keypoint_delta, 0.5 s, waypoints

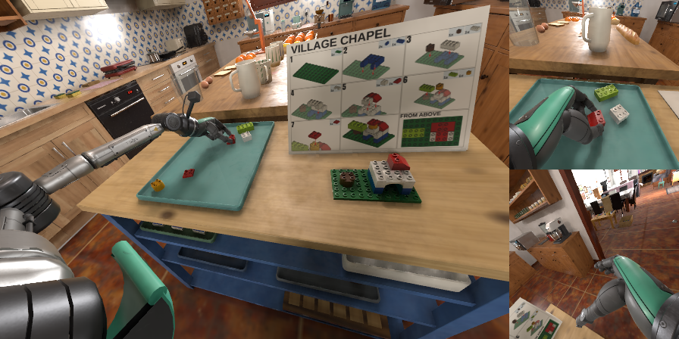R 452 -78 -18, 9 54 84, 99 1 -11, 96, tips 15 -12 123, 21 106 124, 4 106 125, -13 107 122, -28 104 102. L -155 318 592, 63 77 4, 6 0 -100, 13, tips 15 -27 124, 15 -68 125, 7 -43 66, -10 -40 59, -21 -40 54. Base. Head 38 25. Camera 345, -12 63 77, 98 19 0

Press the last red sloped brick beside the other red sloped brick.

R499500499501499501501499500 L530450480499500513501500487t502478493i503522492m500499496r499499497l500498497 B500500500
